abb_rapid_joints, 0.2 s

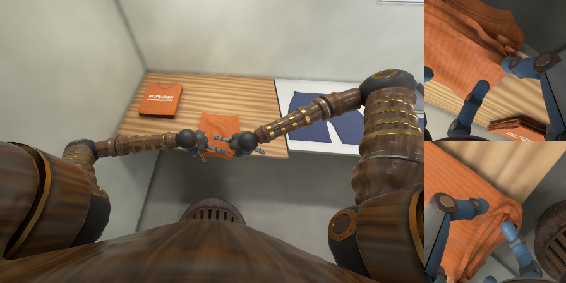R joints 33 90 -131 134 34 -74 -49, 517 -119 880, 43 -2 -90, -88 23 -42, 33, tips 0 -26 179, 146 0 157, 0 26 179, -146 0 158. L joints 60 57 -118 136 24 -88 67, 503 111 882, 42 -8 -91, -88 23 -42, 32, tips 0 26 178, 145 0 159, 0 -26 178, -146 0 157. Torso joints 402. Base. Head 5 60. Camera 102 6 1630, 50 4 -87, 9 -100 0
T_ROB_R: MoveAbsJ [33.3,89.6,-130.9,133.6,34.1,-73.5,-48.5], vmax, fine, tool0;
T_ROB_R: g_MoveTo 32.6;
T_ROB_R: Set_thumb [0.0,-25.8,178.8];
T_ROB_R: Set_index [145.7,0.0,157.3];
T_ROB_R: Set_middle [-0.3,26.4,178.9];
T_ROB_R: Set_ring [-145.9,0.0,157.6];
T_ROB_L: MoveAbsJ [59.8,57.2,-118.5,136.0,24.1,-88.3,67.0], vmax, fine, tool0;
T_ROB_L: g_MoveTo 32.3;
T_ROB_L: Set_thumb [0.0,25.7,178.5];
T_ROB_L: Set_index [144.9,0.0,158.6];
T_ROB_L: Set_middle [-0.4,-26.2,178.4];
T_ROB_L: Set_ring [-145.7,0.0,157.3];
Set_torso [402.1];
Set_base [0.0,0.0,0.0];
Set_head [4.9,60.0];

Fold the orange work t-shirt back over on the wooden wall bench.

T_ROB_R: MoveAbsJ [33.9,91.6,-128.9,130.9,40.8,-68.3,-52.9], vmax, fine, tool0;
T_ROB_R: g_MoveTo 32.9;
T_ROB_R: Set_thumb [0.0,-26.0,178.8];
T_ROB_R: Set_index [145.8,0.0,157.2];
T_ROB_R: Set_middle [-0.3,26.6,178.9];
T_ROB_R: Set_ring [-146.2,0.0,157.3];
T_ROB_L: MoveAbsJ [56.8,57.1,-113.1,132.9,31.7,-90.1,64.7], vmax, fine, tool0;
T_ROB_L: g_MoveTo 32.1;
T_ROB_L: Set_thumb [0.0,25.8,178.5];
T_ROB_L: Set_index [146.1,0.0,157.5];
T_ROB_L: Set_middle [-0.4,-26.5,178.4];
T_ROB_L: Set_ring [-146.0,0.0,157.0];
Set_base [-0.2,0.0,0.0];
